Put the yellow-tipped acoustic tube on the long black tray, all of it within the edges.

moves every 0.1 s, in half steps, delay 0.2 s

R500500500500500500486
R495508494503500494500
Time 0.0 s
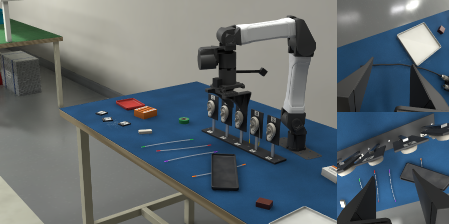C519 R556638664501600500544499410075 L622645492427566517506481598075

R486520485507500487460
R478542480513500479469
R477560478519502471481
R486572480522502465500
R498576486521502467495
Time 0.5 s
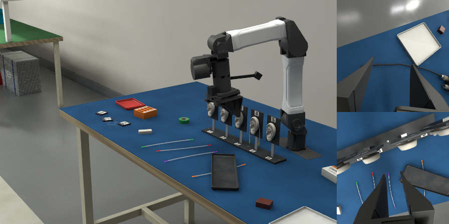C519 R553644661512599506544500410021 L621645492427566517506481598075

R509564495518500472500
R511550500513500479500
R510534502509500486500
hold
hold
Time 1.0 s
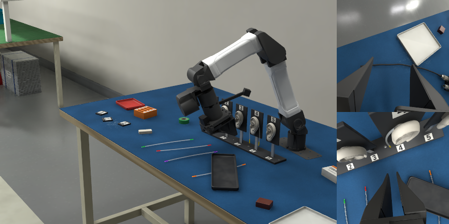C519 R553659659534592519543502410016 L621645492427566517506481598075

R500504500
hold
R510508505504500496500
R524514511509500489500
R539522518512500483500
R549526523515500478500
R549526523513500479500
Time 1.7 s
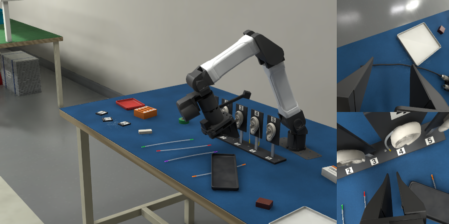C519 R556661660539590522543503410016 L622645492427566517506481598075

R538524520510500485500
R528520512507500490500
R522520509504500493500
R517516509
R510510505
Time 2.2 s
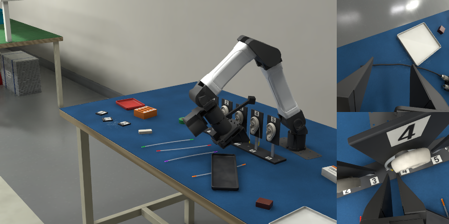C519 R565666664551581529543505410016 L622645492427566517506481598075

hold
hold
R500502503501500499485
hold
hold
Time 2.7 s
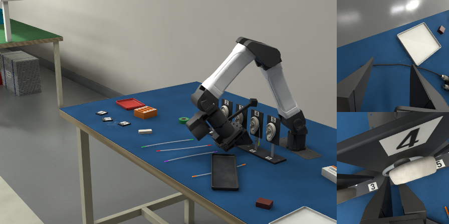C519 R568668665553580529543505410016 L622645492427566517506481598075

R494498500500500506500
R485490495498500513500
R473476489495498521500
R464462485491492531500
R460444478485482542500
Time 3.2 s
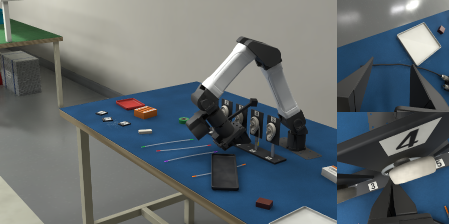C519 R567667665551581529543505410000 L621645492427566517506481598075

R457428475480474549500
R460416475476464550500
R468404478473456550500
R477394481476448550500
R481384485480444549500
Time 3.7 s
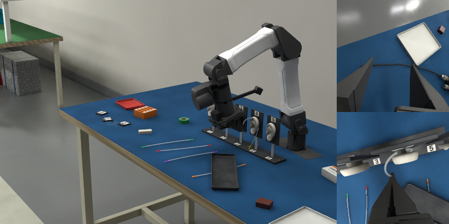C519 R558653659516596521555509417000 L621645492427566517506481598075

R486376488486440549500
R493368493491440549500
R499364496497438549500
R503366497501440548500
R500386494503440544500
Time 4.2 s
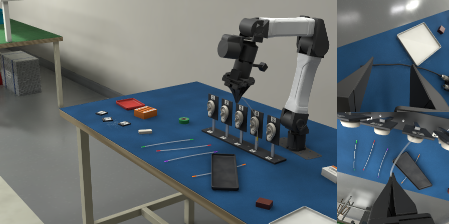C519 R553625655469595502581527448000 L622645492427566517506481598075

R496414487506438536500
R488458478511438523500
R478500468514436515500
R470544457517434503500
R465580451523436492500
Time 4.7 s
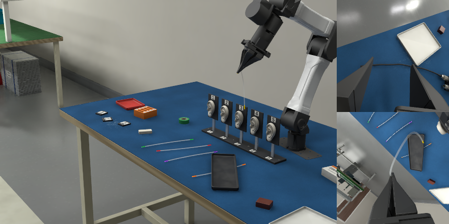C519 R551602653445581481583555494000 L622645492427566517506481598075

R463594449524442488500
R467592457522450488500
R474576470517462492500
R484558477513472493500
R490536487509482495500
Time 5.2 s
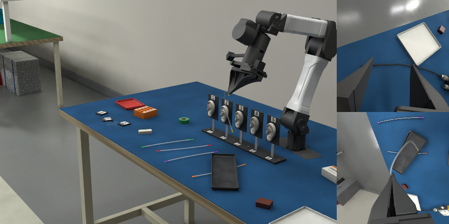C519 R543619642462588471575548545000 L621645492427566517506481598075

R495518494
hold
hold
hold
hold
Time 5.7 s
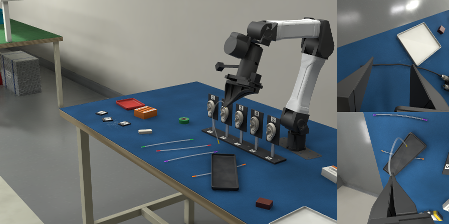C519 R541626639469591472570542558000 L621645492427566517506481598075

hold
hold
hold
hold
R499526499
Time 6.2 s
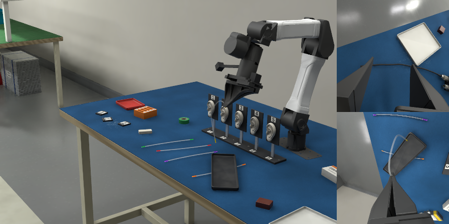C519 R541626639469591472570542558000 L621645492427566517506481598075

R499548499
R500566497
R499572496
R497574494496500501500
R499576487493502498500
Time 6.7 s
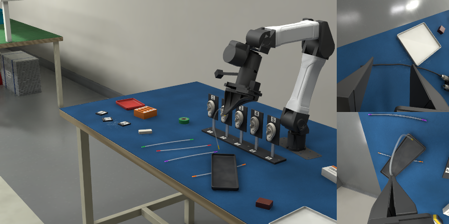C519 R541634639469591472570541558000 L622645492427566517506481598075

R500566459487504495500
R499558432479506492500
R501554414475506491500
R503554412475508488500
R501554411475508488500
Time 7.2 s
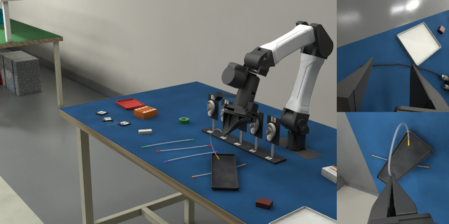C519 R540650631470589465572545553000 L621645492427566517506481598075

R501554411475508488500
R504550414476506489500
R504542419479504489500
R504534428486504491500
R503530436492502494500
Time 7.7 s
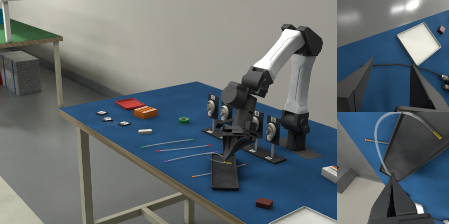C519 R540662610474582449579548538000 L622645492427566517506481598075

R500522442
R499514452497500500500
R497506467
hold
hold
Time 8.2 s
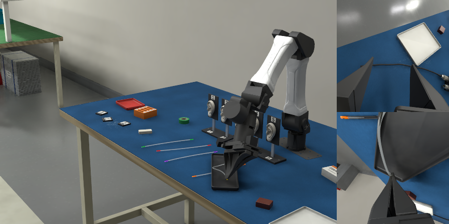C519 R540669596477579444582547533000 L622645492427566517506481598075

hold
R497498497499502501500
R499502496
R504508493
R509514492500500500513
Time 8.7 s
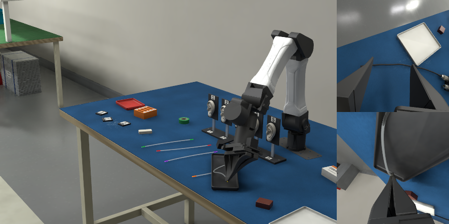C519 R540669594477579443582547533000 L621645492427566517506481598075

hold
hold
R501506501
R501500501
R500486503
R500464503500500500512
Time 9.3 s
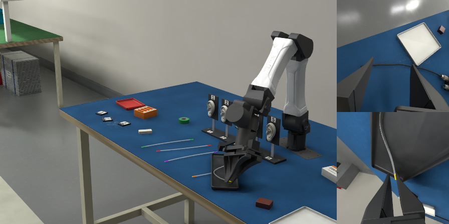C519 R541670593477579443582548532013 L622645492427566517506481598075

R500434500
R501412499499500501528
R507400504
R511402514500502503513
R518410522
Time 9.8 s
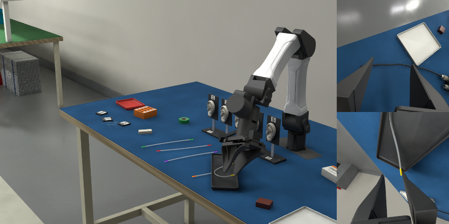C519 R542661593477579443582547533041 L621645492427566517506481598075

R520424525500500500506
R519440520
R514458512
R505476509
hold
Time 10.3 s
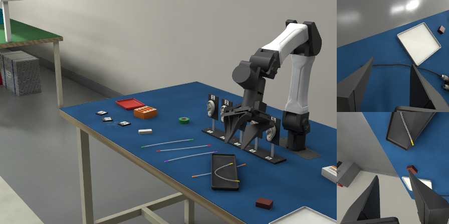C519 R546642597477579443582548533060 L622645492427566517506481598075

hold
R500514500506490495489
R497538500516480488468
R496568501529468478500
R494590505535460473484
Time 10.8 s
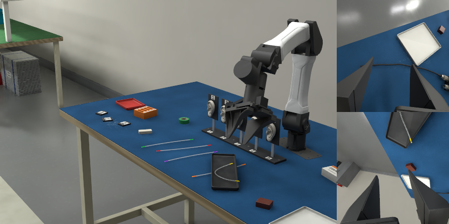C519 R546640599479580444582546535054 L622645492427566517506481598075

R496596507533460471500
R498586507528468477500
R498568504520478484500
R497552503513486488500
R499530501
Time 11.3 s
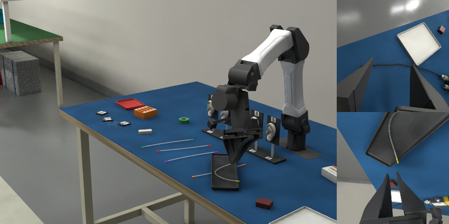C519 R545660599509593464573518566016 L622645492427566517506481598075

R499512501502496496497
R499502501501498499497
hold
hold
hold
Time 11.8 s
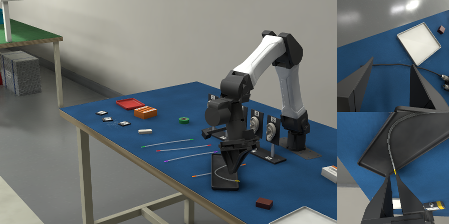C519 R545666600516594470569511572013 L621645492427566517506481598075

R498518504
R497532506
R498538504
R498530504
R499518501
hold
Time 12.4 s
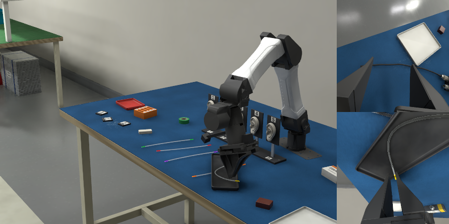C519 R544670600517594470569511572013 L622645492427566517506481598075

hold
hold
R500508503500500500487
hold
hold
hold
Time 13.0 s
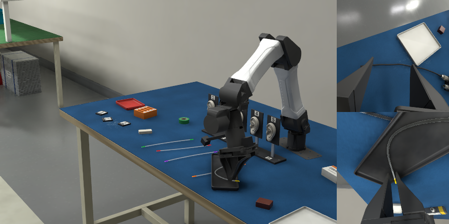C519 R544672600516594470569511571011 L622645492427566517506481598075

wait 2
R497498500500502500500
R494492497500506500500
R490490495500512500500
R483492494500520500500
R485498492500522500500
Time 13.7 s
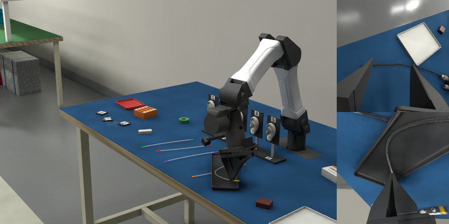C519 R545672600516594470570510571001 L621645492427566517506481598075

R487504495500518500500
R490508498500510500500
hold
hold
hold
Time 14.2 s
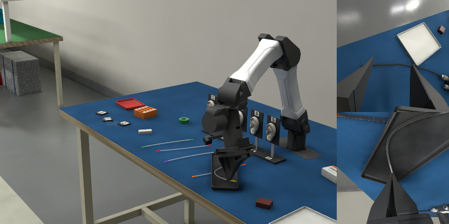C519 R542672599513594468579510560001 L622645492427566517506481598075

R493500498510504510500
R490500498521506519500
R490502498526506525500
R494502497525506523510
R497502497517504515507
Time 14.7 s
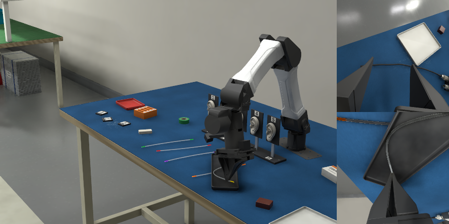C519 R541672599505597476580511559001 L621645492427566517506481598075

hold
hold
R499498499501500501504
R500484500
R500466500501500501509
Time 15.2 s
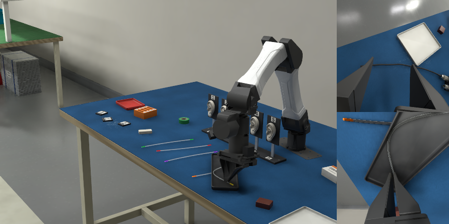C519 R541672599496599485580512559005 L622645492427566517506481598075

R500448500499498501500
R500434500494496505519
R506416503486490511500
R510404510480484516516
R521400516478480518500
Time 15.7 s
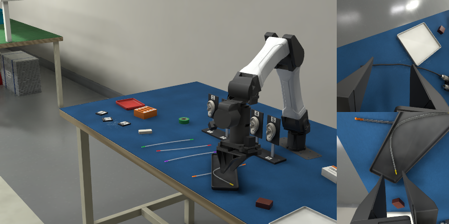C519 R541662599494598484579514560037 L622645492427566517506481598075

R528410526481482515507
R528436526486486511500
R522458523490490507500
R514478515
hold
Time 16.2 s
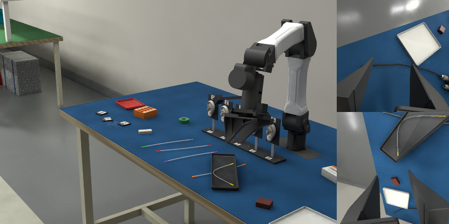C519 R545641603485593466567535566060 L621645492427566517506481598075

hold
hold
hold
hold
hold
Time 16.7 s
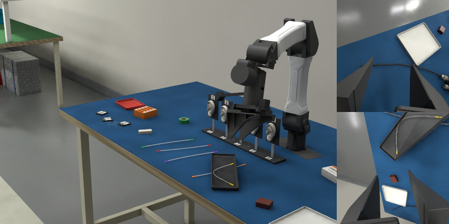C519 R546640604485593465566536566060 L621645492427566517506481598075

hold
hold
hold
hold
hold
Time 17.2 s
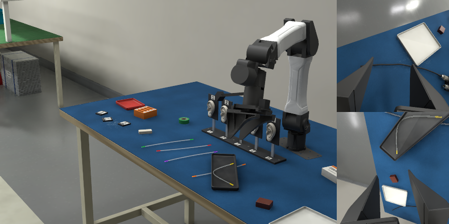C519 R546640604485593465566536566060 L621645492427566517506481598075

done
